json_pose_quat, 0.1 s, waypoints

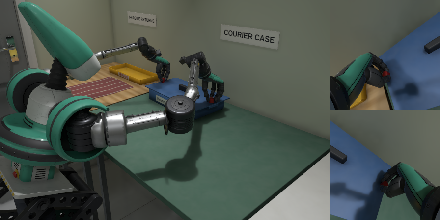R 740 -160 86, 1 -1 -100, 100 -6 1, 10, tips 15 33 124, 21 55 125, 3 61 125, -12 53 122, -28 54 109. L 761 189 86, 1 0 -100, -100 5 -1, 11, tips 17 -32 124, 21 -57 125, 4 -60 125, -12 -51 122, -28 -54 110. Base. Camera -209 -970 601, 58 69 -42, 76 -65 -2
{"right": {"position": [0.740, -0.160, 0.086], "rotation": [0.005, 0.729, 0.684, 0.000], "gripper": 0.010, "thumb": [0.015, 0.033, 0.124], "index": [0.021, 0.055, 0.125], "middle": [0.003, 0.061, 0.125], "ring": [-0.012, 0.053, 0.122], "little": [-0.028, 0.054, 0.109]}, "left": {"position": [0.761, 0.189, 0.086], "rotation": [0.004, -0.689, 0.725, -0.006], "gripper": 0.011, "thumb": [0.017, -0.032, 0.124], "index": [0.021, -0.057, 0.125], "middle": [0.004, -0.060, 0.125], "ring": [-0.012, -0.051, 0.122], "little": [-0.028, -0.054, 0.110]}, "base": [0.000, 0.000, 0.000]}

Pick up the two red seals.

{"right": {"position": [0.740, -0.160, 0.078], "rotation": [0.005, 0.729, 0.685, -0.001], "gripper": 0.001, "thumb": [0.017, 0.057, 0.114], "index": [0.020, 0.045, 0.121], "middle": [0.004, 0.047, 0.118]}, "left": {"position": [0.762, 0.190, 0.074], "rotation": [0.001, -0.686, 0.728, -0.002], "gripper": 0.001, "thumb": [0.018, -0.059, 0.113], "index": [0.020, -0.043, 0.120], "middle": [0.005, -0.048, 0.121], "ring": [-0.013, -0.052, 0.122]}}
